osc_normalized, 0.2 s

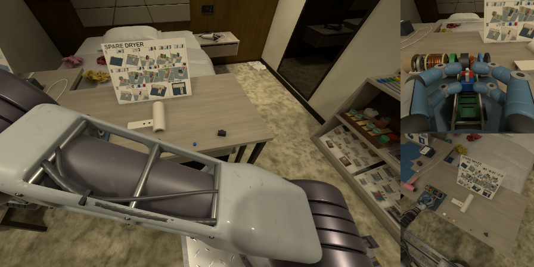R 745 590 83, 96 -2 -29, -2 -100 0, 13, tips 18 -15 131, 18 15 130, -18 17 131, -18 -17 131. Base. Camera 292 175 559, 62 -12 -78, -20 -98 0

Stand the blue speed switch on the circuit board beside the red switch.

[-0.004, 0.002, -0.010, 0.003, -0.057, -0.001, 0.78, 0.000, 0.000, 0.000, 0.000, 0.000, 0.000, 0.000, 0.000, 0.000, 0.000, 0.000, 0.000, 0.000, 0.000, 0.000]
